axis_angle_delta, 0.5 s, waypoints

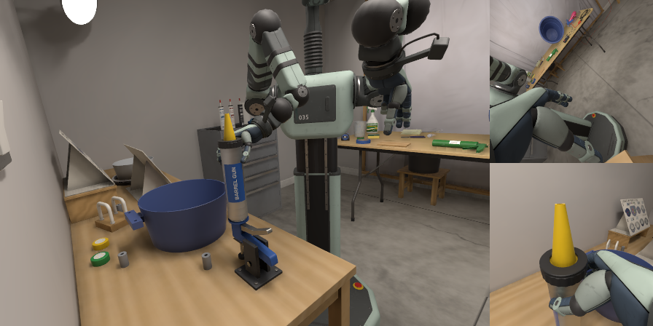R 489 -195 296, 76 -6 -65, -7 -100 1, 46, tips 13 9 105, 17 68 105, 3 68 105, -11 65 102. L 504 162 359, -1 -1 -100, 87 -49 -1, 81, tips 13 11 103, 20 -89 104, 5 -89 105, -8 -34 56. Base. Camera 1052 17 433, -92 -29 -24, -28 96 -10

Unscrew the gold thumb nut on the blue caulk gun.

right position: -0.1 -0.1 -0.2; rotation: 0.03 0.01 1.00 37.5; gripper: 3.1; thumb: 0.1 2.2 -0.4; index: 0.0 -1.3 -0.2; middle: 0.0 -0.9 -0.2; ring: 0.0 -0.3 0.0
left position: -0.1 -0.1 0.0; rotation: 0.96 -0.28 -0.05 0.1; thumb: 0.0 0.0 0.0; index: 0.0 0.0 0.0; middle: 0.0 0.0 0.0; ring: 0.0 0.0 0.1
base: 0.0 0.0 0.0
